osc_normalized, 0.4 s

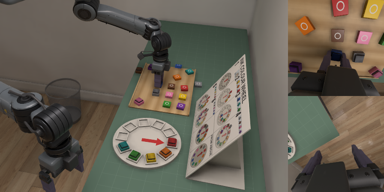R 349 -259 957, 0 0 -100, 0 -100 0, 94. L 241 442 826, 0 0 -100, 24 -97 0, 31. Base. Camera 790 -589 1641, -41 68 -61, 85 53 2

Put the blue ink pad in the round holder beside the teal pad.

[0.000, 0.000, 0.000, 0.000, 0.000, 0.000, -1.00, 0.013, -0.067, 0.180, 0.000, 0.001, 0.007, 0.58, 0.000, 0.000, 0.000]
